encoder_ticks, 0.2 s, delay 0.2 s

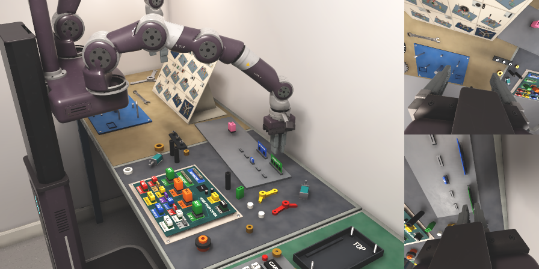R joints 27 71 23 36 1 50 -108, 541 -433 90, 0 1 -100, 98 -17 0, 15. L joints -7 19 11 120 0 31 7, 388 146 289, 0 0 -100, 0 -100 0, 94. Torso joints 914. Base. Camera -301 -1407 846, 43 76 -48, 86 -51 -3
2357,2858,2306,2457,2055,2618,824,15,1965,2261,2169,3410,2048,2400,2131,94,914,0,0,2048

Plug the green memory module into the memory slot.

2357,2943,2276,2410,2055,2609,823,15,1965,2261,2169,3410,2048,2399,2131,94,914,0,0,2048
